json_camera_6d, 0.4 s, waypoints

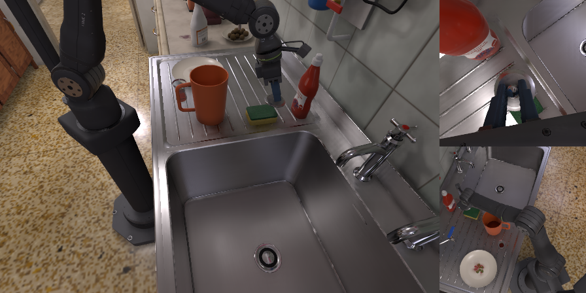R 179 -161 688, 33 67 67, -15 73 -66, 19. Camera 802, 1 -64 -77
{"arm": {"position": [0.179, -0.161, 0.688], "rotation": [0.932, -0.117, -0.344, -0.152, 0.734, -0.662], "gripper": 0.019}}

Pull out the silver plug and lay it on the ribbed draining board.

{"arm": {"position": [0.149, -0.214, 0.760], "rotation": [0.918, -0.264, -0.296, 0.012, 0.764, -0.645], "gripper": 0.000}}
